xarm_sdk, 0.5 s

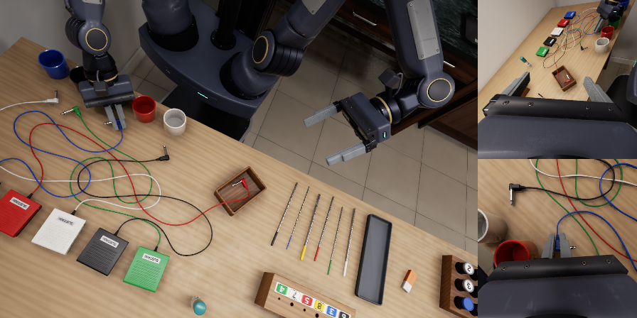R 436 -40 21, 29 40 -87, 81 -59 0, 9. L 282 396 242, 69 -50 -52, -71 -57 -40, 110. Camera 637 276 704, -41 0 -91, -51 83 23
right.set_servo_cartesian([436.2, -39.6, 21.5, 180.0, -29.7, 53.9])
right.set_gripper_position(70)
left.set_servo_cartesian([281.8, 396.1, 241.5, -142.2, -49.3, -81.6])
left.set_gripper_position(850)

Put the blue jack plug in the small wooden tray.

right.set_servo_cartesian([435.0, -23.5, 52.1, 179.8, -30.1, 53.5])
right.set_gripper_position(1)
left.set_servo_cartesian([281.8, 396.0, 241.5, -142.1, -49.3, -81.7])
